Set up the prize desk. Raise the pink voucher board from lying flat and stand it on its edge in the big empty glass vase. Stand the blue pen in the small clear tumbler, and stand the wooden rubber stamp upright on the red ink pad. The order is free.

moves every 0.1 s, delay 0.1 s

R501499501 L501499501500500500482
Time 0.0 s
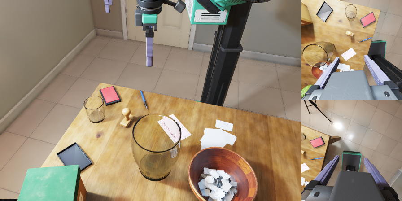C544 R452603510500600500499500600080e499554568 L499598402500600500499500600080e573546414

L499504501500498501500
L497511501500496502500
L492523501499492504500
L486536501499487506500
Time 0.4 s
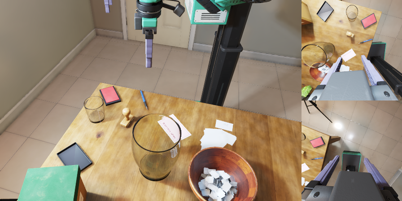C544 R452603510500600500499500600080e499554568 L498602401498600500495500600062e573547414

L483545501499484507500
L481549501498483508500
L481550501498483508500
L481550501498483509500
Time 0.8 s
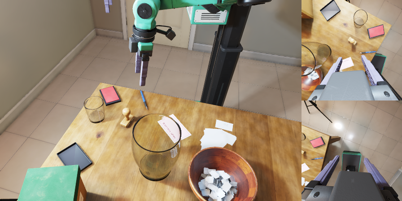C544 R452603510500600500499500600080e499554568 L490622401489599496472500596062e571549413

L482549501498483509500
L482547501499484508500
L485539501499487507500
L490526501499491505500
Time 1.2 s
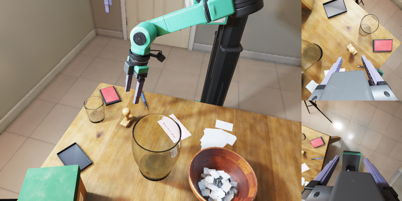C544 R452603510500600500499500600080e499554568 L482643401480598491450497586062e564554410

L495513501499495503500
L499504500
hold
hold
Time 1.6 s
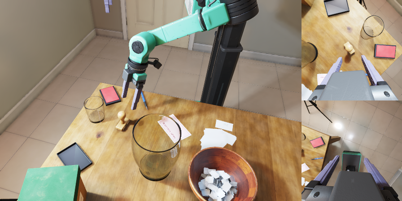C544 R452603510500600500499500600080e499554568 L480649401477597489444496583062e561558408

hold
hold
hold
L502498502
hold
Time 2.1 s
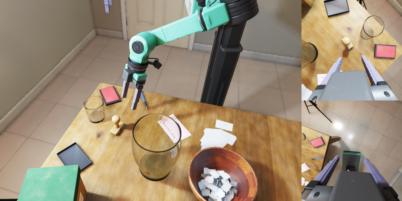C544 R452603510500600500499500600080e499554568 L480649401477597489445496583062e561558408

L501498501
hold
hold
L500498499500497500500
L499498497501495499500
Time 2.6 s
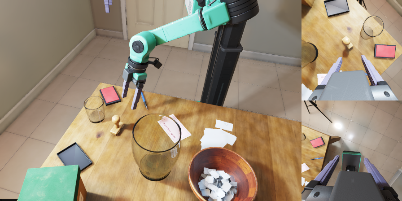C544 R452603510500600500499500600080e499554568 L480648401477597489444497583062e561558408

L497497493503491497500
L494497489503488495500
L489497487504486495500
L486498487504485495500
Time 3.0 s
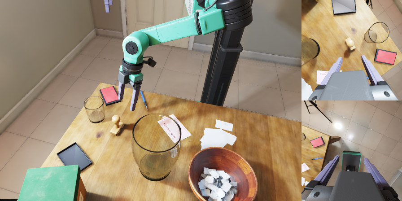C544 R452603510500600500499500600080e499554568 L477647397484598490432497574062e559563407

L484499487504485495500
L485500488503486495500
L490500492502489496500
L494499496501493498500
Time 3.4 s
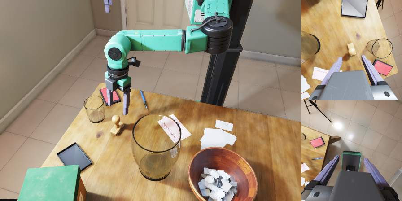C544 R452603510500600500499500600080e499554568 L471648392493600494418498557062e550581407

L498498498
L500499500
hold
L501499501500500500500
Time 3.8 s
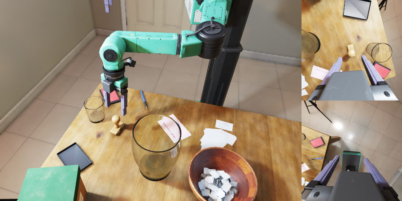C544 R452603510500600500499500600080e499554568 L469648391495600494416499554062e546586408

hold
hold
L501502501
L501506500
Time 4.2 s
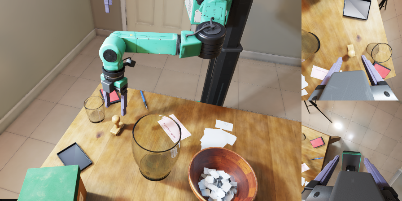C544 R452603510500600500499500600080e499554568 L469648391495600495416499554062e546586408

L501514500
L500520499
L499522499
L500521499
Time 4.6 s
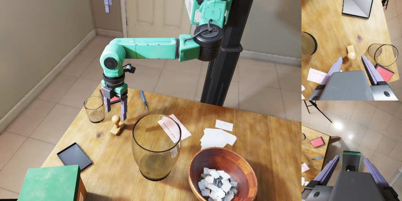C544 R452603510500600500499500600080e499554568 L469655390495600495416499554062e545588409

L501516500
L501509500
L501503501
hold
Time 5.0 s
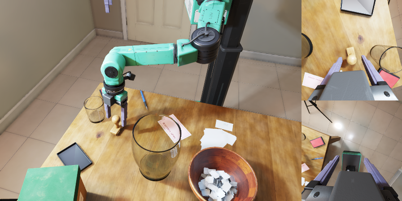C544 R452603510500600500499500600080e499554568 L469661390495600495416499554062e544592410

hold
L501498501500500500460
L501499501500500500460
L501499501500500500460
L501499501499500500464
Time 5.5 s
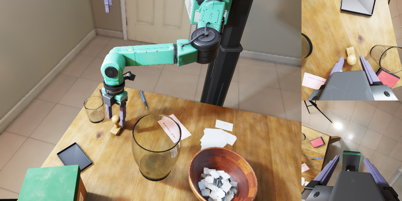C544 R452603510500600500499500600080e499554568 L469661390495600495416499554036e544592410

L501498501
L501494501500500500500
L501489500
L501482501
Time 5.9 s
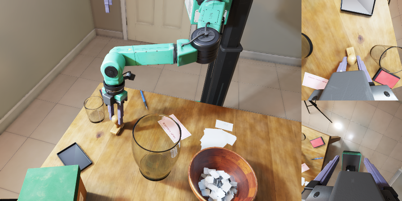C544 R452603510500600500499500600080e499554568 L468661390495600494416499554030e544592410

L502477501
L502479501
L501485501
hold
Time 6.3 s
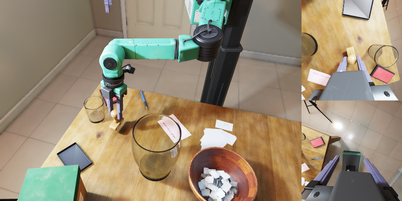C544 R452603510500600500499500600080e499554568 L469654389495600494416499554030e545589409

hold
hold
L502498501
hold
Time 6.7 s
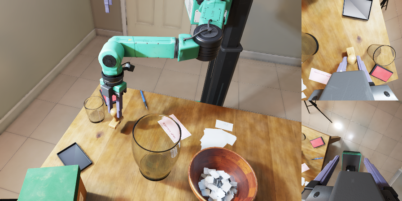C544 R452603510500600500499500600080e499554568 L468652389495600494416499554030e545588409

L501499502
L501500507500498500500
L501500514500495500500
L501502526500490500500
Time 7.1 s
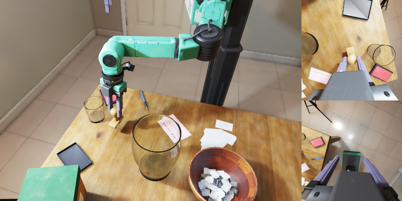C544 R452603510500600500499500600080e499554568 L468652391495600494415499553030e545588409

L501503537500485500500
L499503543500483500500
L495502545500482501500
L489499546500481501500
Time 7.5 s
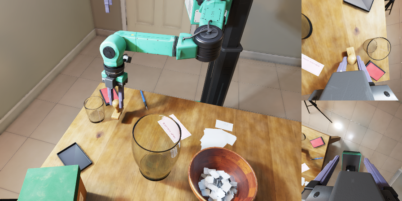C544 R452603510500600500499500600080e499554568 L468653405497600493407499535030e545590409

L484497547501481500500
L481496547501482500500
L481496546500483500500
L484499539500485500500
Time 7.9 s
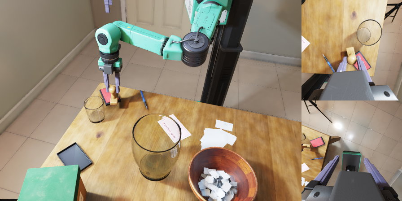C544 R452603510500600500499500600080e499554568 L461653424498600493400499508030e536599416

L488503530500489501500
L494508517500494501500
L499511506500497501500
L501510501500499500500
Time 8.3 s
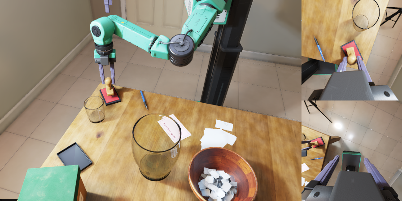C544 R452603510500600500499500600080e499554568 L456654437500600492400499492030e528605423

L501507501500500500530
hold
hold
hold
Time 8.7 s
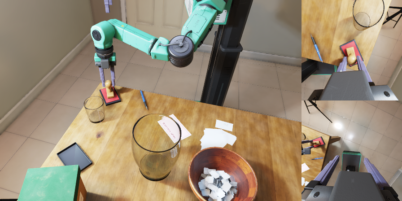C544 R452603510500600500499500600080e499554568 L455658437500600493400499491031e528606424

hold
hold
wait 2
L501494501
L502486501
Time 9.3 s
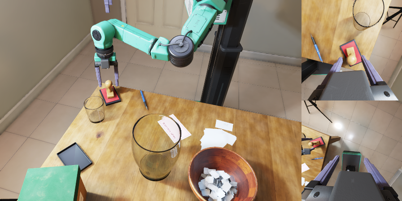C544 R452603510500600500499500600080e499554568 L456658437499600493400499491060e528606424

L502476502
L505469504500499500500e497490496
L514473506501497500500e505485488
L525484507501495501500e515486483
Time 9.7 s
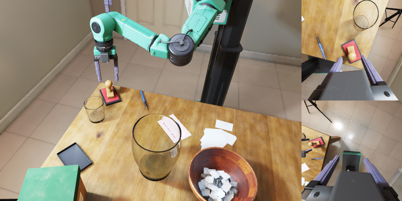C544 R452603510500600500499500600080e499554568 L456649438499600493400498490060e527603422

L536499507501493501500
L543512508501492500480
L544522507500494499500
L542527506499496498500
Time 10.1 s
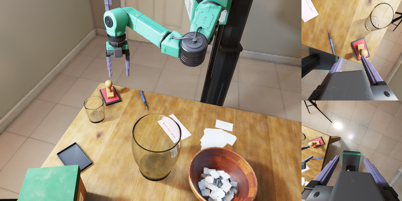C544 R452603510500600500499500600080e499554568 L470648441498600494402497481052e538598414

L540529505498496497500
L536527504497497497500
L527521503498498498500
L517513502499499499500
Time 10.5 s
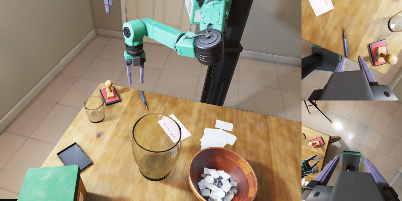C544 R452603510500600500499500600080e499554568 L487660443502600490403499476040e548592409

L508505501
hold
hold
L501502501
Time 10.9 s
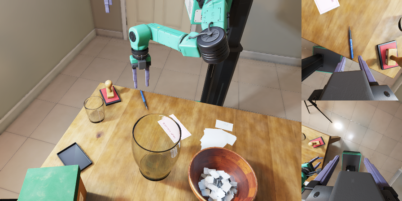C544 R452603510500600500499500600080e499554568 L491663443503599489403500475040e550591409

L502505501
L502510501
L501514501
L501516501
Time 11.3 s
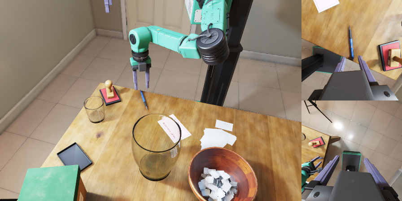C544 R452603510500600500499500600080e499554568 L491667443503599490403500475040e550592409

L501515501
L501511500
L501507501
L501503501
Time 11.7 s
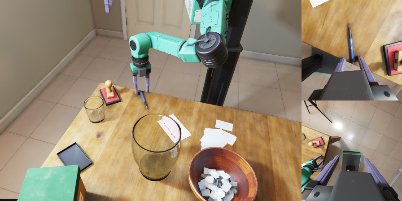C544 R452603510500600500499500600080e499554568 L491673443503599490403500475040e550596410

hold
hold
L501499501500500500460
hold
hold
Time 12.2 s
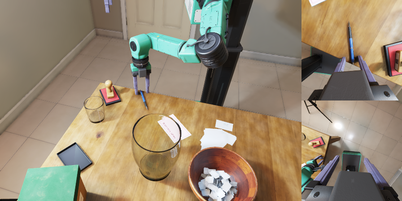C544 R452603510500600500499500600080e499554568 L491674443503599490403500475035e550596410

hold
L501498500
L501495500
L501491501
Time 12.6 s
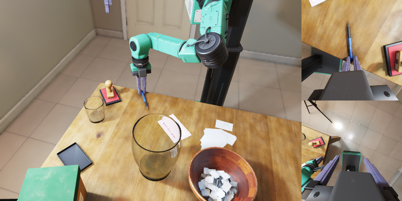C544 R452603510500600500499500600080e499554568 L491673443503599490403500475010e550596410

L501485501
L501480501
L501482501
L501488501
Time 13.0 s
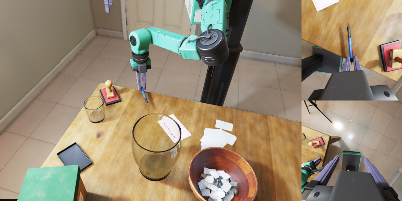C544 R452603510500600500499500600080e499554568 L491667443503599490403500475010e550593409

L500494500
hold
hold
hold
L496494501501499501500
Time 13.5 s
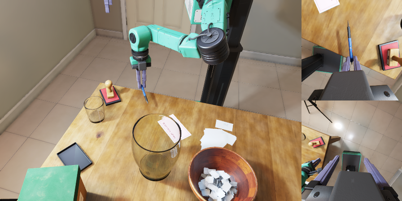C544 R452603510500600500499500600080e499554568 L491665443503599490403500475010e550592409

L490489500504499502500
L480481500509498504500
L470473500513496506500
L464468499515495507500
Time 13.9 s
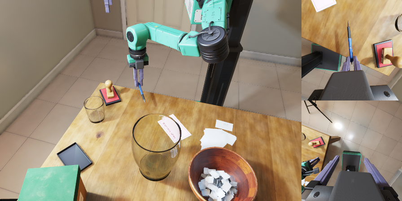C544 R452603510500600500499500600080e499554568 L486661443500600496404499473010e550589408

L462466499515495508500
L462465499515495508500
L462464499516496508500e488507504
L462464500516496507500e484510506
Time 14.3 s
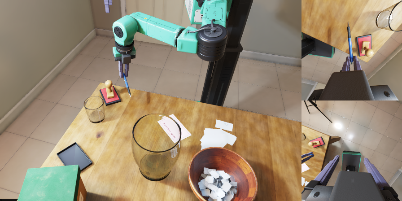C544 R452603510500600500499500600080e499554568 L470647442489598518406496465010e548588408

L462464499515495507500
L464467497515495508500
L467471493516495508500
L473478485516495508500
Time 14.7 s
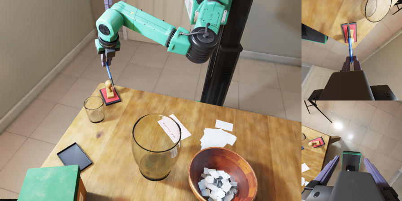C544 R452603510500600500499500600080e499554568 L453632441477589540409496458010e540593411

L479485478515495508500
L483490474515495508500
L485493472515495507500
L486496473514495507500
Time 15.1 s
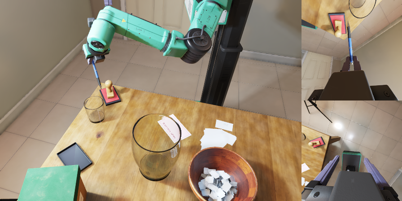C544 R452603510500600500499500600080e499554568 L443625432465574558413497451010e536595414

L489499475513495506500
L495508479509496504500
L500518484505498503500
L504526488
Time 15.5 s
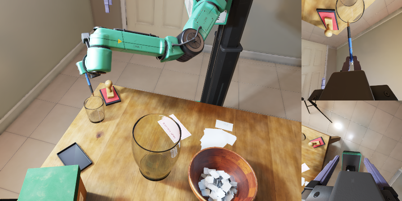C544 R452603510500600500499500600080e499554568 L438625421455558568416499445010e530596417

L507529491
L507529493
L507527493
L506521495
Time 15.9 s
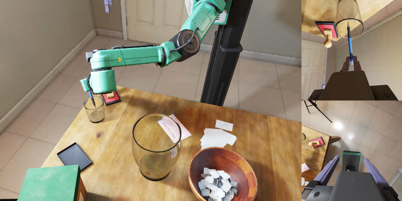C544 R452603510500600500499500600080e499554568 L439638416454556569417499445010e528597419

L505514497
L503508499
L502503500500500500524
L502500501
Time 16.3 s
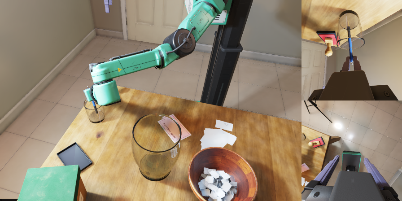C544 R452603510500600500499500600080e499554568 L441645414454556569417499445010e524597421

hold
hold
hold
hold
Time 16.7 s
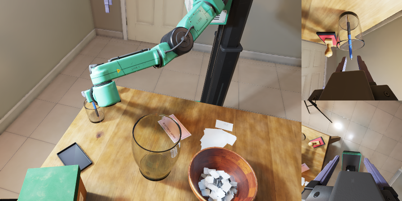C544 R452603510500600500499500600080e499554568 L441646414454556569417499445034e523596422

hold
hold
L503498503
hold
L503498503
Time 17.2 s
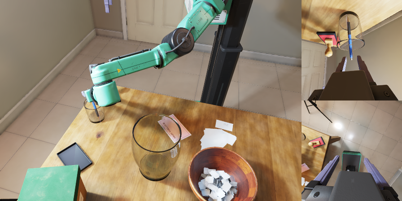C544 R452603510500600500499500600080e499554568 L441645414454556569417499445034e524597421

hold
hold
L504494499
L506489495
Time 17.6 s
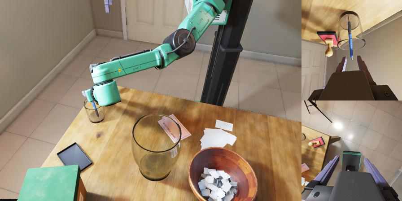C544 R452603510500600500499500600080e499554568 L441645414454556569417499445034e525597421

L510481490
L513473486499500500500
L514466485497499499500
L514462487494498498500
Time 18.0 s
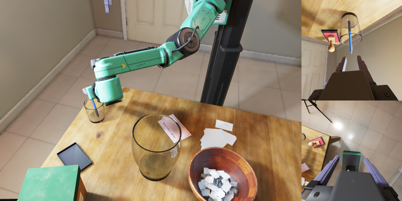C544 R452603510500600500499500600080e499554568 L445636408454557568417499444034e528595418

L513457490490497497500
L511454493487497496500
L509453496485496495500
L508456496486496495540
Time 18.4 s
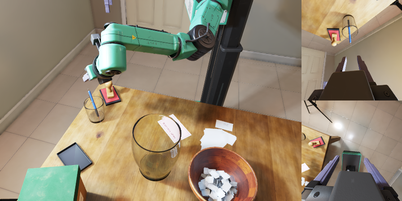C544 R453603510500600500499500600080e499554568 L449618404455570555419494441034e538590412

L507467497489497496540
L505479498493498498540
L503490499497499499535
hold
